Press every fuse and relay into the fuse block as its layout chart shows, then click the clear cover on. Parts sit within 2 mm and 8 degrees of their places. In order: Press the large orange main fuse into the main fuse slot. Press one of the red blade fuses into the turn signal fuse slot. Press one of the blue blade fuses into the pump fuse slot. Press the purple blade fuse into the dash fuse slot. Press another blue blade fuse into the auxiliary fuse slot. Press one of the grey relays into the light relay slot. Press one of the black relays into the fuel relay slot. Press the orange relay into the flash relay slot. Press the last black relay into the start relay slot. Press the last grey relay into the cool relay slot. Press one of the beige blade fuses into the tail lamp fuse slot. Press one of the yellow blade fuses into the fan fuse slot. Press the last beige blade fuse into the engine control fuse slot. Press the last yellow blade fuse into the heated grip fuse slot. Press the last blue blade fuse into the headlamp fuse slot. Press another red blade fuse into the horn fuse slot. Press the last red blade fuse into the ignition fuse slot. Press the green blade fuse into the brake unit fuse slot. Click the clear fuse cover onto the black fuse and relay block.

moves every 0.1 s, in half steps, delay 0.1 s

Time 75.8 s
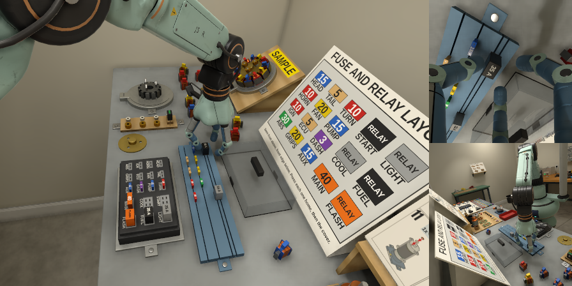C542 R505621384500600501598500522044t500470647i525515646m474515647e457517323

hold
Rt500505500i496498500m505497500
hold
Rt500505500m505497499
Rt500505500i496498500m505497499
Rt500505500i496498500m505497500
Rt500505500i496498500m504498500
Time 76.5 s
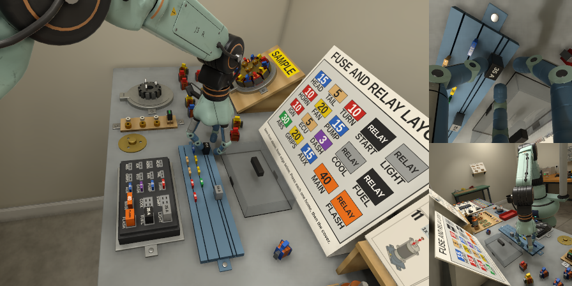C542 R505621384500600501598499522033t500476647i522512646m479512646e457517323

Rt500501500i496498500m504498500
Ri496498500m505498500
Ri496498500m504498500
Ri496498500m504498500
Ri496497500m504497500
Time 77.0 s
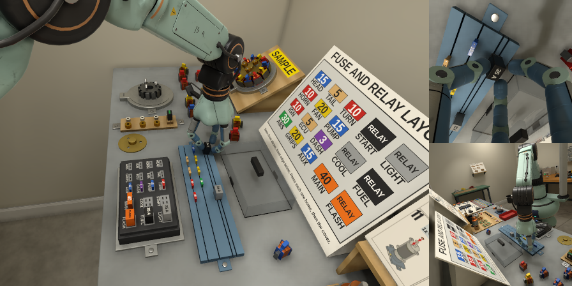C542 R505621384500600501598500522022t500478647i516509646m485509647e457517323

Ri496497500m504497500
Ri496497500m500499500
Ri498499500
Rt500517492i483490488m519489487
Rt500531482i468481471m535480469
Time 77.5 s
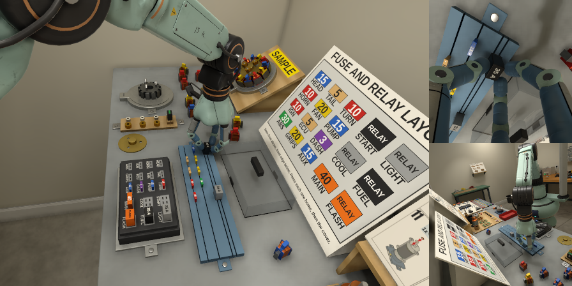C542 R505621384500600501598499522018t500477647i512507647m487507647e457517323

R500498500t500540472i461476454m542475453
R503482501i465478459m536477458
R501466497i465479460m535478459
R490460476t500538473i465479461
R475464447
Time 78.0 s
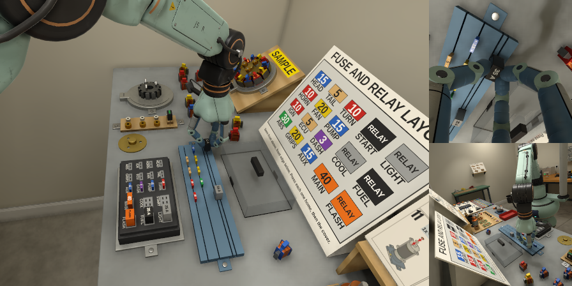C542 R505617384500600501598499522007t500480646i505505643m496505643e456515322

R466468429501500497500
R462474420
R460476416
R459480415
R458486413
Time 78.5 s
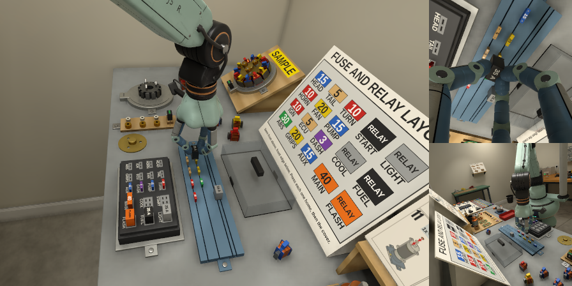C542 R496609366502600502598498522007t500480646i505505643m496505643e449498309

R458490413499500498500
R461498418
R466508429
R476520449
R487526471
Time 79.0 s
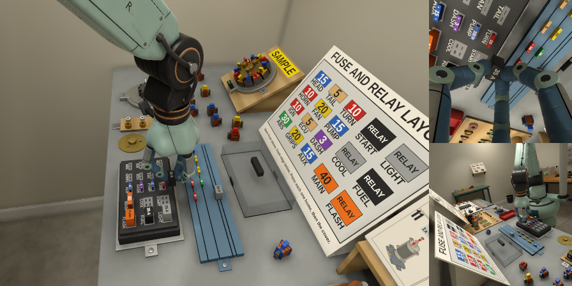C542 R486608343503600502597497522007t500480646i505505643m496505643e440486295

R494518487
hold
R500500500
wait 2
R500504500500502500500
R501506497500506500500
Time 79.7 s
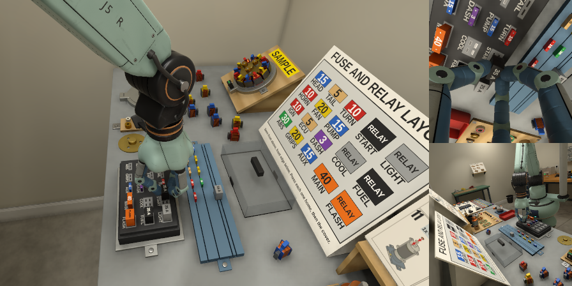C542 R484611339503600501598497522007t500480646i505505643m496505643e440486294

R501510497
R500514500500502500500
R500518500
R500522500
R500526500
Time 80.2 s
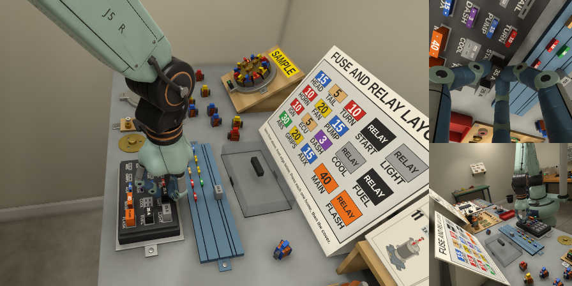C542 R484613339503600501598497519007t500480646i506505643m496505643e442487295

R501526502
R501520502
hold
hold
R503510501t500520490i480487484m521486483
R503502501t500500501i499500500m501500500
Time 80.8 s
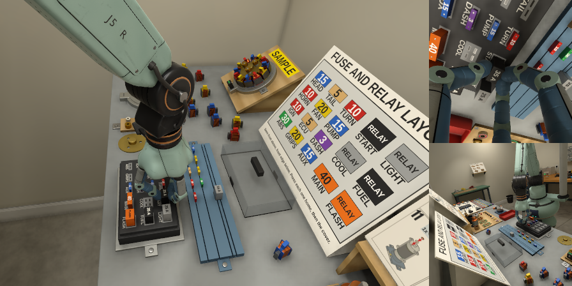C542 R483615339503600501598497519006t500481645i505506642m496506643e442488296

R503500501t500498500i501501500m499501500
Rt500497500i503502500m497502500
Rt500490499i513507501m486507501
Rt500487500i515507502m483507502
Ri515506502m484506502
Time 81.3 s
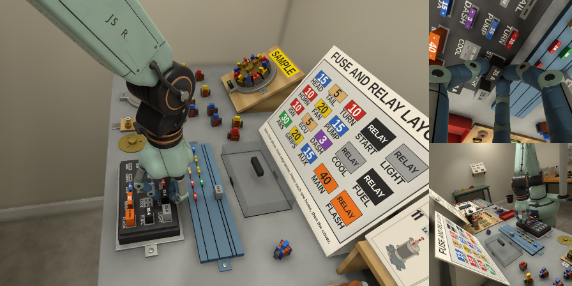C542 R484615339503600501598497519017t500475646i510508643m492508644e442487296

R500488500t500498501i509504502m490504502
R500472500t500504501i505502501m495502501
R516464507i503501501m497501501
R540464515499498503500
R567478525
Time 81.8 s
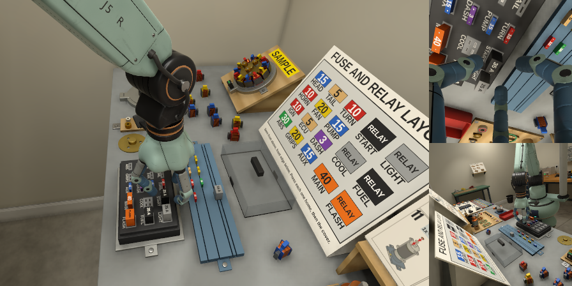C542 R485610339503600501598497519043t500469647i525515646m475515646e440486294

R584498530499496503500
R590514531
R583524528500498500500
R569528524500498500500
R545528517
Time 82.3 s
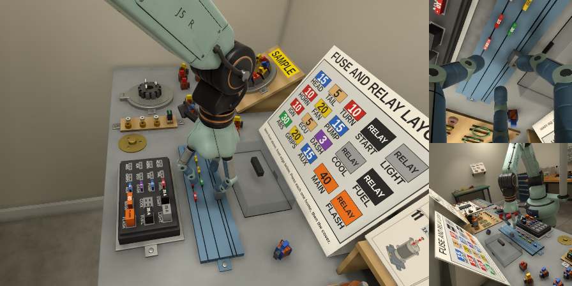C542 R506610347500600500598500522043t500470647i525515646m475515647e452496301

R526520508
R509508504
hold
hold
R500502500
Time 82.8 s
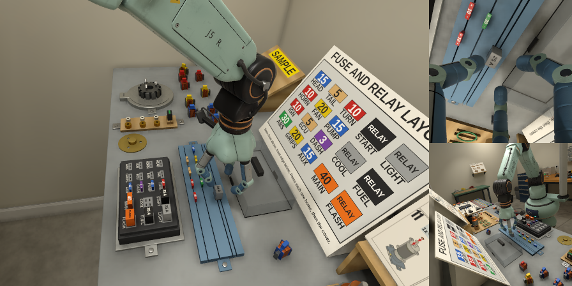C542 R512614349500600501597500522043t500470647i526515646m475515647e457501304

R502520499
R502536499
R500534500
R500522500
hold
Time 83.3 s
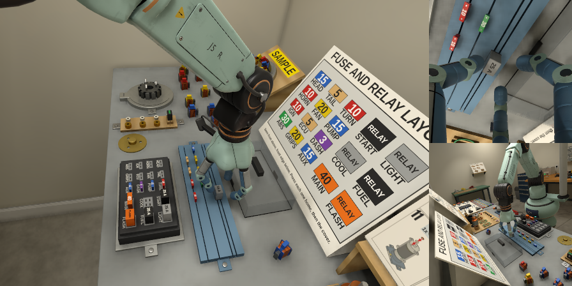C542 R513620349500600501597500522043t500470647i526515646m475515647e459504305

R500502500
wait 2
Rt500505500i496498500m504497500
hold
Rt500505500i496498500m504497500
Rt500506500i496498500m505497500
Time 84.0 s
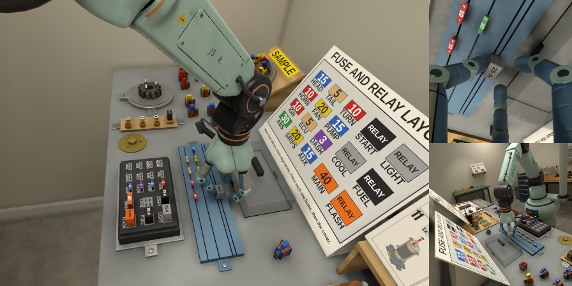C542 R513621349500600501597499522036t500474647i523513646m477513647e460504305

Rt500505500i496498500m505498500
Rt500505500i496497500m505498500
Rt500501500i496497500m505497500
Ri496497500m505497500
Rt500500499i496498500m505497500
